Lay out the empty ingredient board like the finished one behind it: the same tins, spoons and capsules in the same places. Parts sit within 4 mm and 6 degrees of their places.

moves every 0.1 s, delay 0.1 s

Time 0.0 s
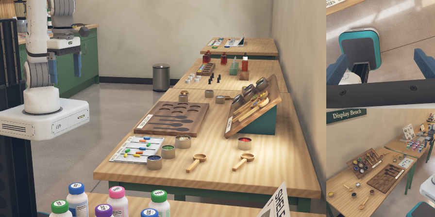C515 R423570589500600500457500410110e383483668

hold
B500500503
B500500510
B500500523
B500500537
R501500501 B500500552
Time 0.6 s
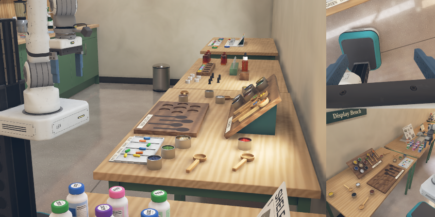C515 R425570590500600500459500409110e383483669

B500500565
B500501577
R501500500 B500501587
B501501596
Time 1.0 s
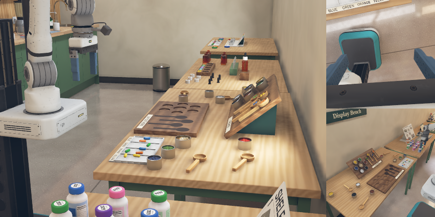C515 R438570600500600500471500404110e386483671

R501500501 B501502604
B500502611
R500500500500499500500 B500503616
B501505615
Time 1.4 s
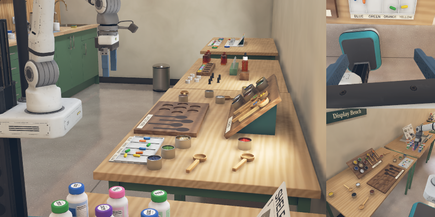C515 R459570621500600500496500400110e391483678

B500504613
B499504608
B500507600
B501508591
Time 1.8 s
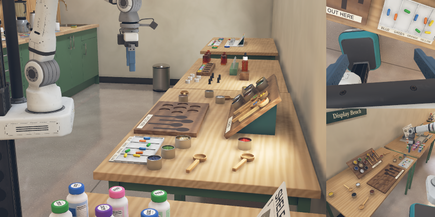C515 R474570647500600500521500402110e394483686

R500500500 B498506583
B501509572
B502510560
R501501501 B501509550
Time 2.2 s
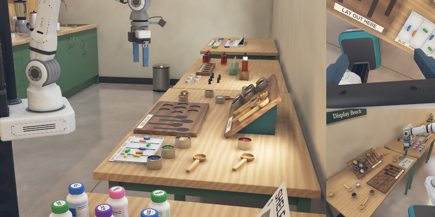C515 R480570665500600500536500407110e394483690

B501510537
R500500500500501500500 B502511525
R500500501 B504511515
R500500497 B511511503
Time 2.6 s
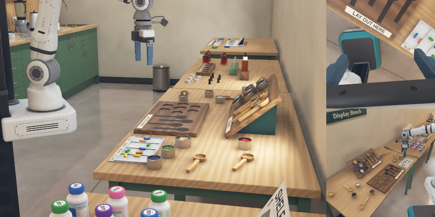C515 R481570673500600500542500409110e395483692

B519511490
B528509473
B535508459
R500500500 B541506446
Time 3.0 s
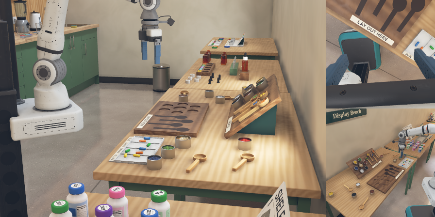C515 R490570679500600500543500410110e401483697

R499500500 B546504437
R500500499 B550503429
B552501424
B553499422
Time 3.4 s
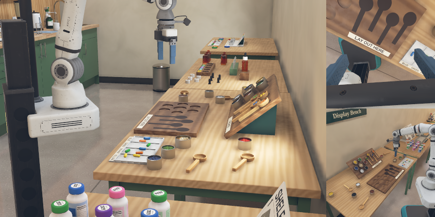C515 R508570677500600500536500407110e423483703

B553497424
B550496430
B546495437
B540494446
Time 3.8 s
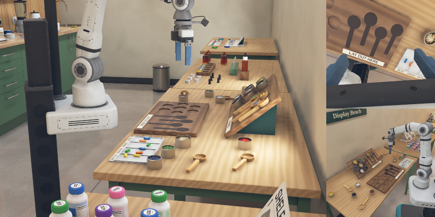C515 R523570669500600500523500403110e442483706

B533493457
R500500500 B524492469
B515491483
R499500501
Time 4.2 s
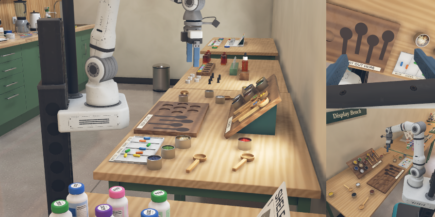C515 R529570662500600500514500401110e451483706

hold
hold
R501500500
hold
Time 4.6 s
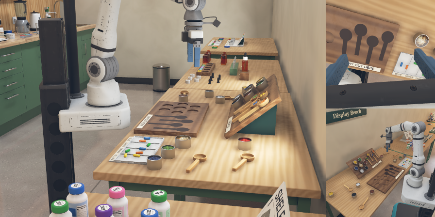C515 R530570662500600500514500401110e453483706

hold
hold
hold
R496505490500500500460 B500500500
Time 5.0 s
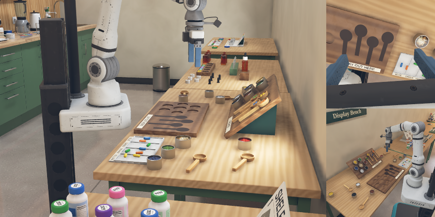C515 R530570662500600500514500401110e453483706

R491512478500500500460
R488518467500501500460
R483520460500501500460
R481522457500501500463
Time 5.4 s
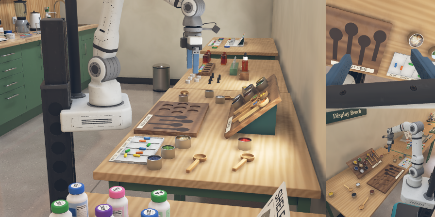C515 R525577649500600501513501401090e456484701

R483524456
R482523456
R482523457499501500500
R482524457
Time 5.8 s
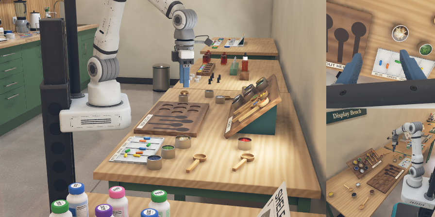C515 R518586632500600501512501401062e459486693

R483523457499501500500
R482523456
R482523456499501500500
R482523456
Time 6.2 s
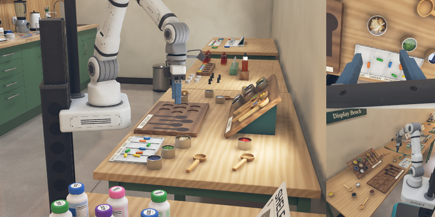C515 R510597611500600500511500401062e462493677

R482523457
R482523457499501500500
R483523457
R483523457
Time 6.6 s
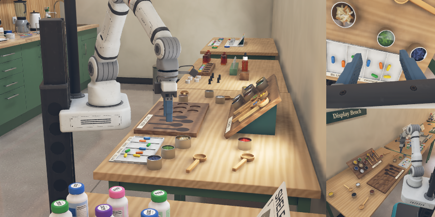C515 R502608592500600500510500400062e464501663

R483524457500501500500
R483524459
R485524463499501500500
R488522472
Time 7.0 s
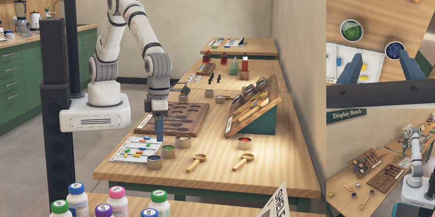C515 R496617576500600500509500400062e463510652

R492518482
R497510491
hold
hold
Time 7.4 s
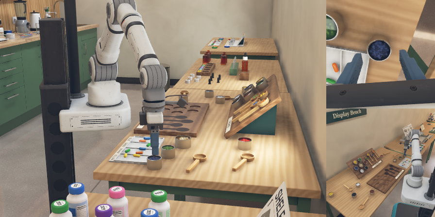C515 R493624569500600499508499400062e463517644

hold
R500513501
R500526502
R500529502
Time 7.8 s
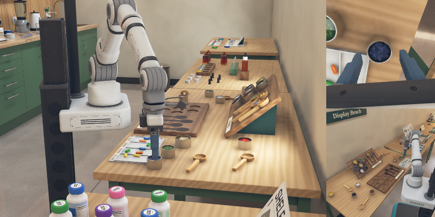C515 R493629569500600499508499400062e464519643

R500523501
R500512501
hold
hold
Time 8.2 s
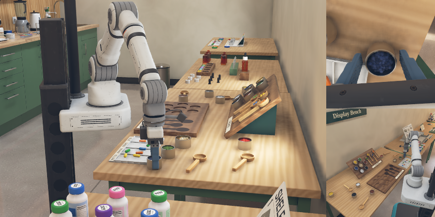C515 R493635570500600499508499400062e465522641

hold
hold
R500500500500500501480
hold
R500500500500500500500
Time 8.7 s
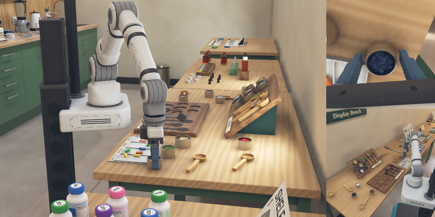C515 R493635570500600499508499400061e465522641

hold
hold
hold
R500492501
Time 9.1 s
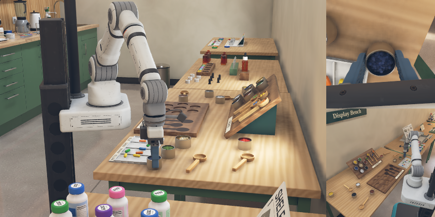C515 R493635570500600499508499400047e465522641

R500479503500500500494
R502471514
R506470531
R509476545
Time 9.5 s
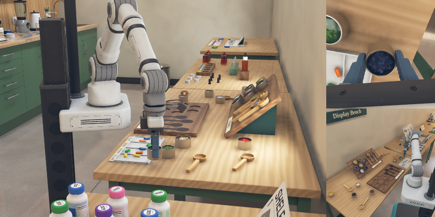C515 R494625576500600499508499400047e464513648

R509486553
R509495555
R510498556
R510499556
